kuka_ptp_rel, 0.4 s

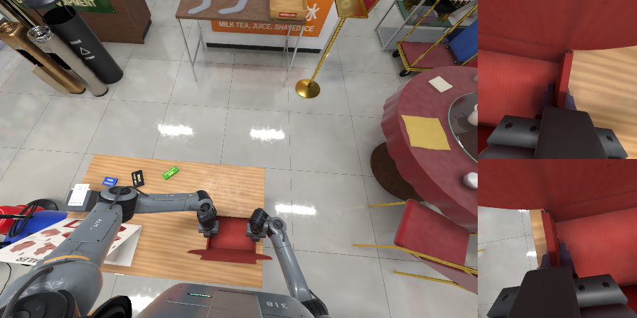R joints -17 -2 -15 82 -50 -91 -116, 148 -82 826, -43 -1 -90, -3 100 0, 13. L joints 39 28 -105 86 -60 -21 -34, 142 147 827, -42 -1 -91, -2 100 0, 17. Torso joints 660. Base. Head 6 69. Camera 216 6 1767, 36 4 -93, 10 -100 0

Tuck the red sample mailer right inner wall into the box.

R: PTP_REL {A1 -0.06, A2 0.18, A3 -0.19, A4 0.12, A5 0.13, A6 0.10, A7 0.22}
R: GRIP(47.3)
L: PTP_REL {A1 0.05, A2 -0.18, A3 0.04, A4 -0.31, A5 -0.10, A6 0.30, A7 -0.26}
L: GRIP(46.9)
